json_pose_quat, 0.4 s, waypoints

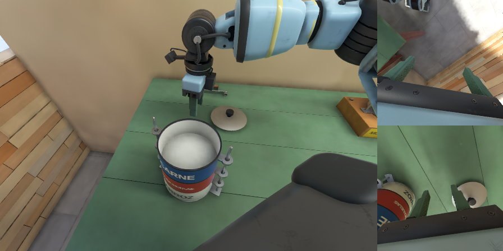R 535 -247 107, 0 0 -100, 66 -75 0, 48. L 327 377 288, 0 0 -100, 0 100 0, 110. Base. Head -29 47. Camera 211 -38 438, 59 -33 -74, -49 -87 0
{"right": {"position": [0.535, -0.247, 0.107], "rotation": [0.000, 0.935, 0.354, 0.002], "gripper": 0.048}, "left": {"position": [0.327, 0.377, 0.288], "rotation": [0.000, 0.000, -1.000, 0.000], "gripper": 0.110}, "base": [0.000, 0.000, 0.000], "head": [-0.510, 0.827]}

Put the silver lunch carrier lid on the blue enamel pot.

{"right": {"position": [0.526, -0.333, 0.098], "rotation": [0.000, 0.950, 0.311, 0.002], "gripper": 0.058}, "left": {"position": [0.327, 0.376, 0.288]}, "head": [-0.508, 0.827]}
